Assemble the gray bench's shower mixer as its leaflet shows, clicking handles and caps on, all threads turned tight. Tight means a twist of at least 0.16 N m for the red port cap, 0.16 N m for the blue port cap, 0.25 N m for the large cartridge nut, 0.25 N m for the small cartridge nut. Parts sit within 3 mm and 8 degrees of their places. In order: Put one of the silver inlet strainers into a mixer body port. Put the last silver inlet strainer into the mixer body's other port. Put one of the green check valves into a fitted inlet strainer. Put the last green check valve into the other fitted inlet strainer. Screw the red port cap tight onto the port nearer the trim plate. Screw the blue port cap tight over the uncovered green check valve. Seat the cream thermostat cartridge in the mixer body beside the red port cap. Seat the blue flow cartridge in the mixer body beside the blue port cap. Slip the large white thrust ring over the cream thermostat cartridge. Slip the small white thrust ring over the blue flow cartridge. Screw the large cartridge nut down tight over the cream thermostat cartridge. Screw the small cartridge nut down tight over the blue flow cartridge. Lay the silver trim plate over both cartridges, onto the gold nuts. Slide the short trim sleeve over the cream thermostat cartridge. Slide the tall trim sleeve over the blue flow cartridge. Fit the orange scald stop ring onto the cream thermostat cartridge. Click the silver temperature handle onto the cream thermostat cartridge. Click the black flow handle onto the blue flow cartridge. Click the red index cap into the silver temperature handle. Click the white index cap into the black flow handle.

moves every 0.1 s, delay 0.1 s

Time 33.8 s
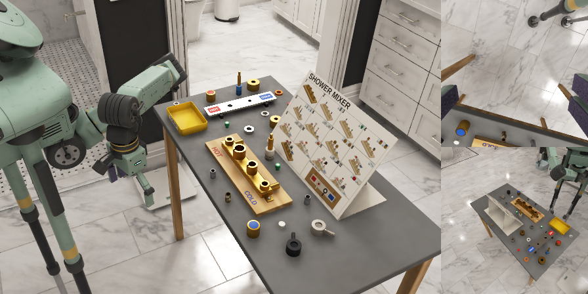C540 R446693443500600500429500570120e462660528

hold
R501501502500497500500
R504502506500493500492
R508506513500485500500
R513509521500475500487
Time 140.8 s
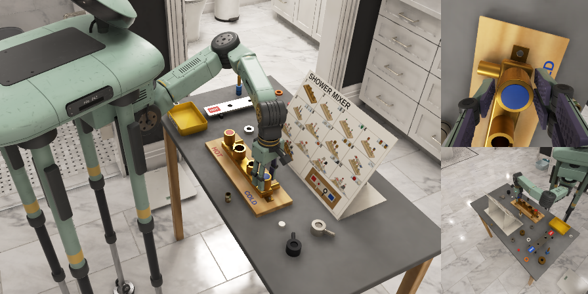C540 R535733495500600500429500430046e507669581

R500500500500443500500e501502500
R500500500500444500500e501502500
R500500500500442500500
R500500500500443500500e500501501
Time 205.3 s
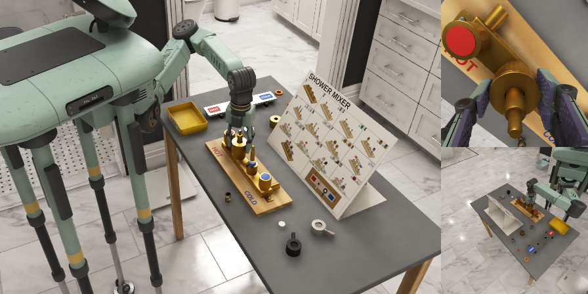C540 R516729533500600500586500449051e474676613

R500500499500557500500
R500500499500558500500e505511500
R500500499500558500500
R500500499500558500500e501502500
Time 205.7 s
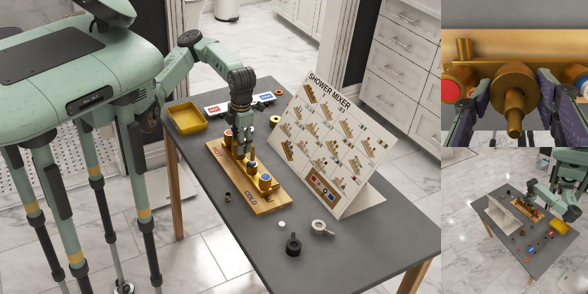C540 R516729533500600500534500406051e476682613

R499500499500559500500e501501499
R499500499500558500500e498493499
R499500500501558500500e501499499
R499500500501557500500e502503500
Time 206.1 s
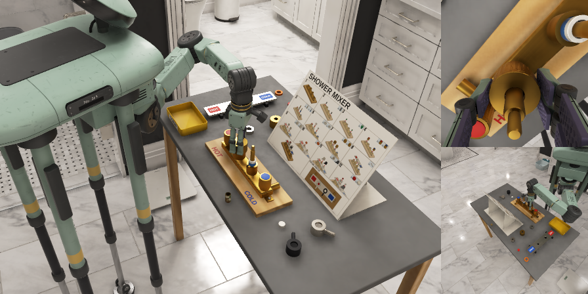C540 R516729533500600500455500411051e476682613

R499500500501558500500e501498499
R499500499501558500500e501498500
R499500500500557499500e498495499
R499500500500558499500
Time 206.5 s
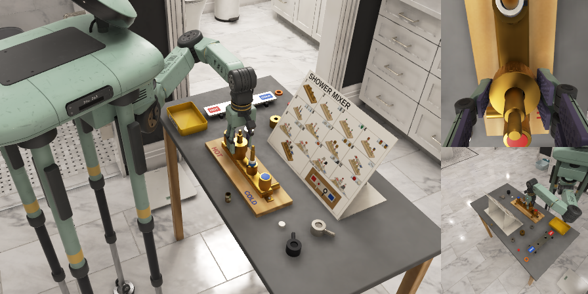C540 R516729533500600500402500481051e476682613

R499500500500557499500e499498499
R500500500500559499500
R500500500500558499500e499499500
R500500500500557499500e499499500
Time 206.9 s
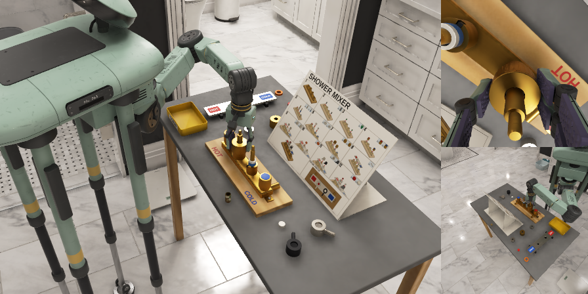C540 R516729533500600500418500558051e477683613

R500500500500557499500e497495500
R500500500500557499500e499500500
R500500500500557499500e500504501
R500500500500556500500e499500501
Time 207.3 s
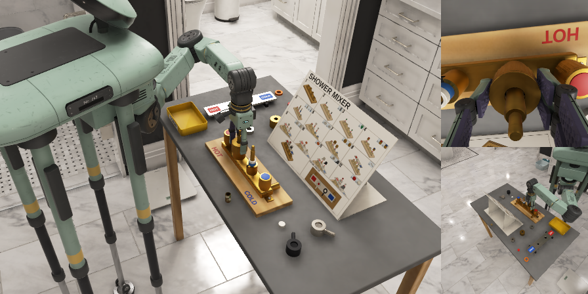C540 R516729533500600500486500599051e476683613

R500500500500556500500
R500500500500558500500
R500499500500554500500
R500499500500535500500
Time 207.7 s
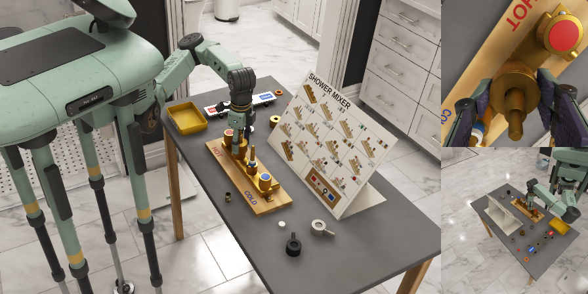C540 R516729533500600500561500579051e478688613

hold
R500499500500502500500
hold
R500500500500500500510
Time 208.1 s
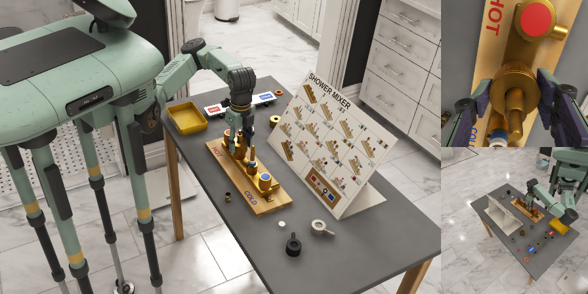C540 R516729533500600500576500565051e479689613

hold
hold
hold
R500500500500497500500
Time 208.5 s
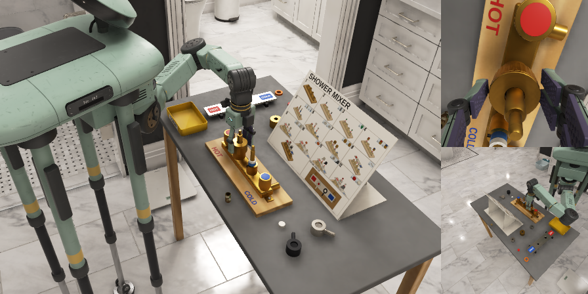C540 R516729533500600500576500565062e479689613

R500500500500479500500e495487501
R500500500500459500500
R500499500500447500500
R500499499499445500500
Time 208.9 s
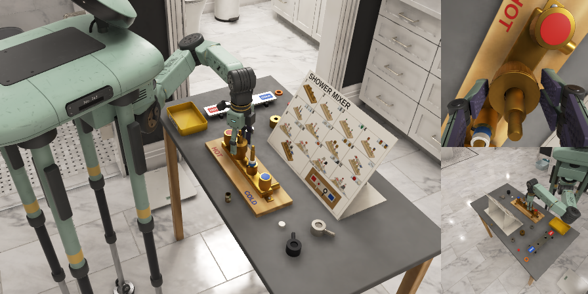C540 R516729533500600500539500592062e476683613

R500500500499444500500
R500500500500444500500
R500500500500444500500
R500500500500444500500
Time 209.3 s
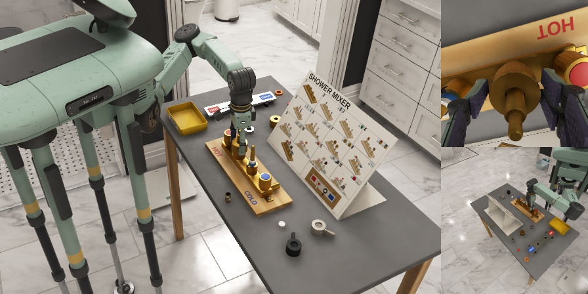C540 R516729533500600501472500596062e474676613

R500500500499445500500
R500500500499445500500e496492499
R500500500500444500500e499498500
R500500500500445500500e501504502
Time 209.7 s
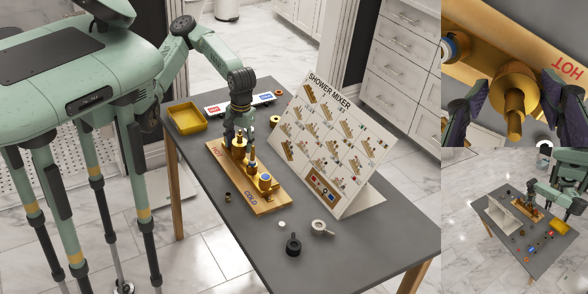C540 R516729533500600500408500539062e471668611

R500500500500445500500e499499500
R500500500500445500500e500502502
R500500500500445500500e499498500
R500500500500444500500e500501501
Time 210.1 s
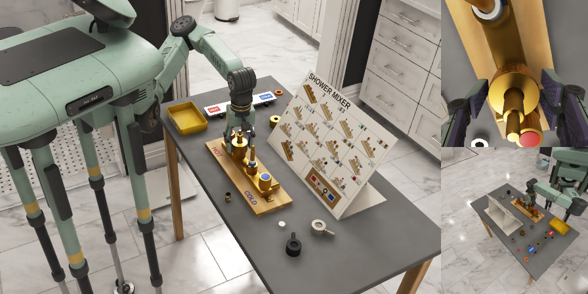C540 R516729533500600500404500473062e471668611

R500500500500445500500e499498500
R500500500500445500500e500502501
R500500500500445500500e499498500
R500500500500445500500e500502501
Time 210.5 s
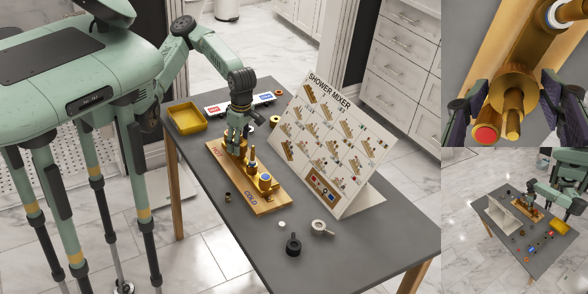C540 R516730533500600500451500413062e471668611

R500499500500444500500e499498500
R500500500500445500500e500502501
R500500500500445500500e499497500
R500500500500445500500e500501501
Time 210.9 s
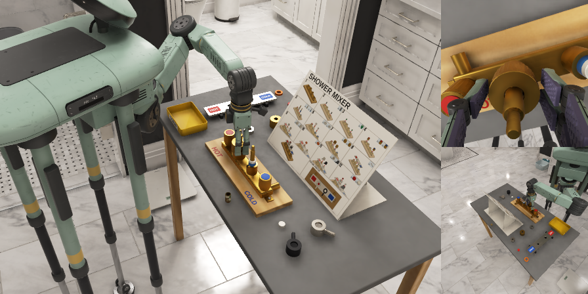C540 R516729533500600500536500407062e471668611

R500500500500446500500e501504501
R500500500500445500500e501503501
R500500500500445500500e498495499
R500500500500449500500e499498500
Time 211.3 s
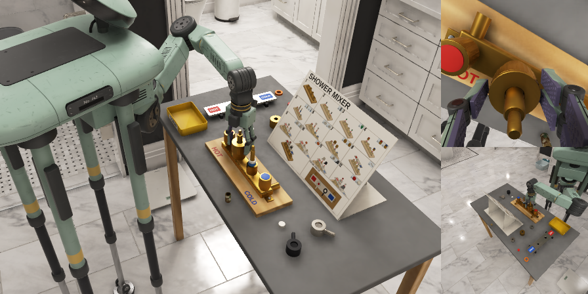C540 R516729533500600500587500450062e471669611

R500500500500467500500
Re501503501
R500500500
R500500500500500500460
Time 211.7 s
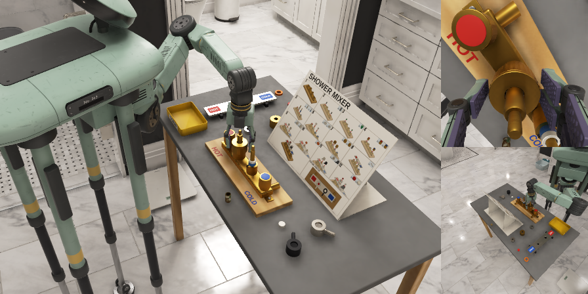C540 R516729533500600500599500487062e471668611

R500500500500500500460
R500500500500500500460
R500500500500501500460
R500500500500500500460
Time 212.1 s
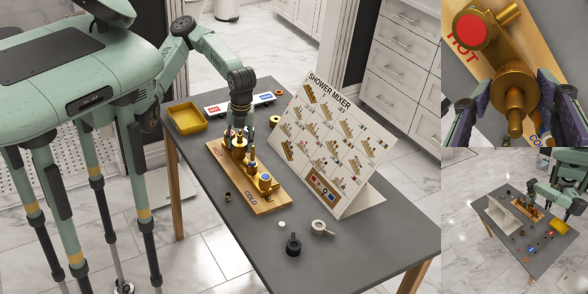C540 R516729533500600500599500487052e471668611

R500500500500500500490
R500500500500500500490
R500500500500500500490
R500500500500504500500
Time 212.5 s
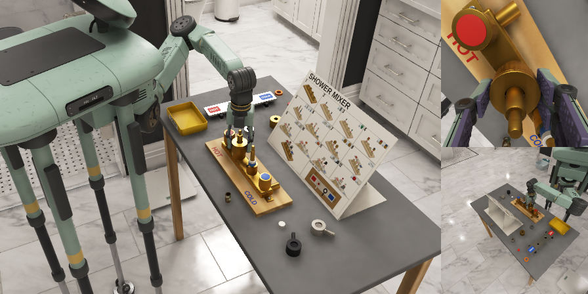C540 R516729533500600500599500487051e471668611

R500500500500522500500
R500500500500542500500
R500500500500553500500e510526504
R500500500500556500500
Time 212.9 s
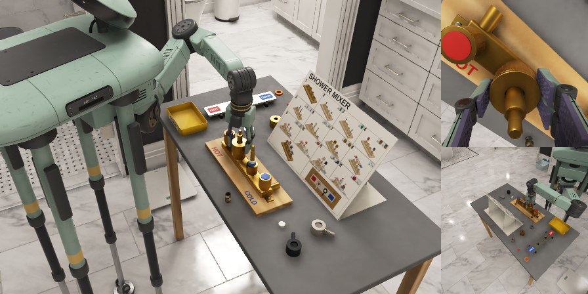C540 R516729533500600500582500442051e473674612

R500500500500556500500
R500500500500557500500
R500500500500557500500e504509500
R500500499500557500500
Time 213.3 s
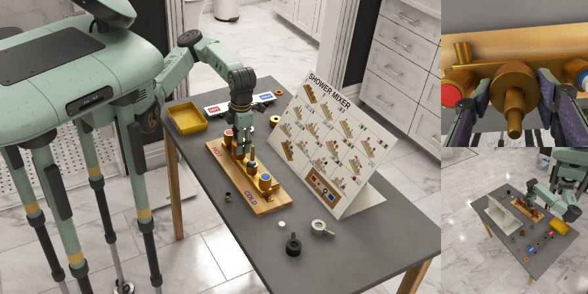C540 R516729533500600500516500401051e476682613

R500500499500557500500e499496500
R500500499500556500500
R500500499500556500500e499497500
R500500499500556500500e500499500
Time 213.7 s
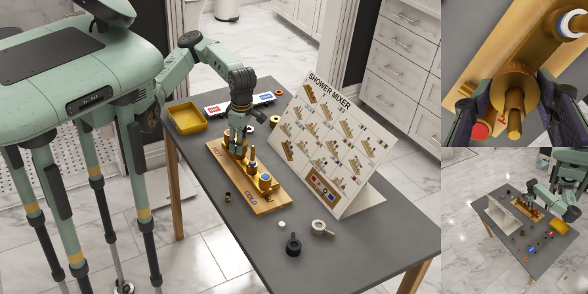C540 R516729533500600500449500414051e476682613

R500500499500556500500e501501500
R500500499500556500500e500498500
R500500499500556500500
R499500499500556500500e499497500
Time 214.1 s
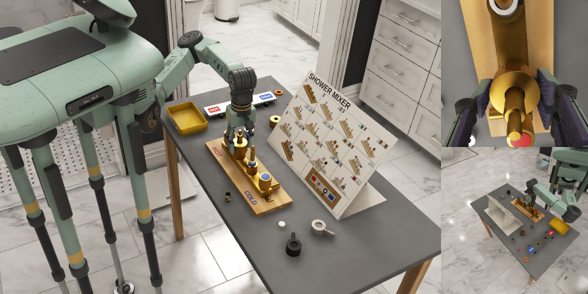C540 R516729533500600500401500486051e476683613

R499500499500556500500
R499500499500556500500e499497500
R499500499500555500500e499499501
R499500499500555500500e497494501
